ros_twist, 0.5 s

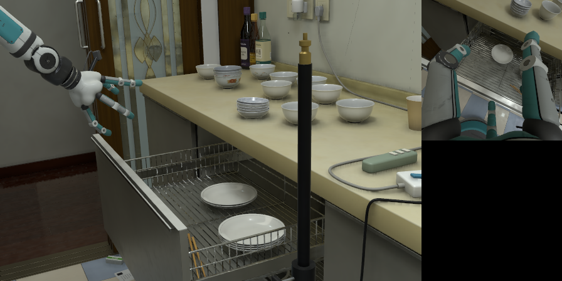R 545 153 360, 73 23 -64, -19 -84 -51, 129, tips 0 -73 149, 91 -30 146, 43 58 150, -43 58 149, -93 -30 143. Base. Camera 229 -1264 695, 37 88 -30, 92 -40 -5

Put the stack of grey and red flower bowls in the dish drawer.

twist: {linear: {x: 0.000, y: 0.000, z: 0.000}, angular: {x: 0.00, y: 0.00, z: 0.00}}
gripper: {position: 0.158}
thumb: {thumb_x: 0.000, thumb_y: -0.011, thumb_z: -0.001}
index: {index_x: -0.005, index_y: 0.001, index_z: 0.002}
middle: {middle_x: 0.006, middle_y: 0.009, middle_z: -0.003}
ring: {ring_x: -0.006, ring_y: 0.010, ring_z: -0.004}
little: {little_x: 0.000, little_y: 0.000, little_z: 0.000}
cmd_vel: {linear: {x: 0.000, y: 0.000}, angular: {z: 0.000}}
